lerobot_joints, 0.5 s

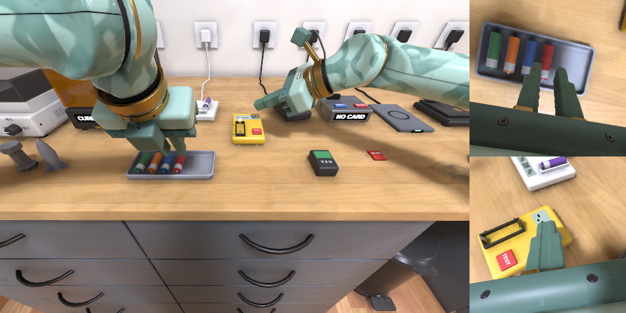R joints 133 38 -97 87 -74 42 -44, 749 -60 65, 42 73 -54, 91 -36 22, 0. L joints 148 34 -94 118 125 -105 118, 585 107 59, 43 0 -90, 1 -100 1, 17. Torso joints 27. Camera 321 0 258, 77 0 -64, 0 -100 0
{"right_j1.pos": 133.4, "right_j2.pos": 37.7, "right_j3.pos": -97.2, "right_j4.pos": 87.2, "right_j5.pos": -74.4, "right_j6.pos": 42.3, "right_j7.pos": -44.4, "right_grip.pos": 0, "left_j1.pos": 148.4, "left_j2.pos": 33.7, "left_j3.pos": -93.6, "left_j4.pos": 117.6, "left_j5.pos": 125.1, "left_j6.pos": -105.3, "left_j7.pos": 117.6, "left_grip.pos": 15, "t1.pos": 27.3}

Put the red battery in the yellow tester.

{"right_j1.pos": 133.3, "right_j2.pos": 37.6, "right_j3.pos": -97.1, "right_j4.pos": 87.0, "right_j5.pos": -74.3, "right_j6.pos": 42.3, "right_j7.pos": -44.5, "right_grip.pos": 0, "left_j1.pos": 144.7, "left_j2.pos": 33.1, "left_j3.pos": -94.4, "left_j4.pos": 116.2, "left_j5.pos": 120.6, "left_j6.pos": -104.0, "left_j7.pos": 115.7, "left_grip.pos": 18, "t1.pos": 27.3}
